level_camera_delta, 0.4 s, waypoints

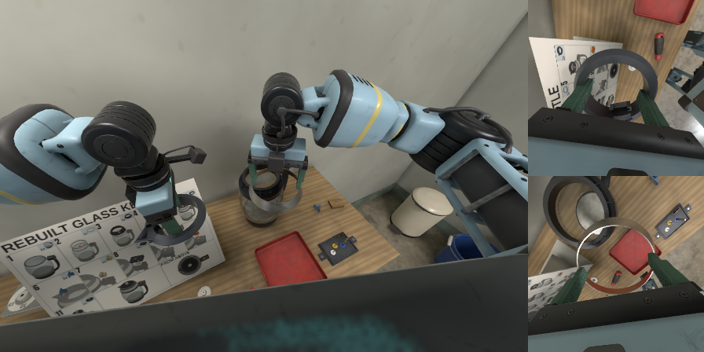R 31 343 313, 0 100 0, 99 0 -16, 103. L -192 349 214, 1 100 -1, 38 -1 -93, 75. Base. Camera 639, 0 72 70, 100 0 0

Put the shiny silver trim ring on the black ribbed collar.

R467503587501515499503 L500500500500500500535 B500500500
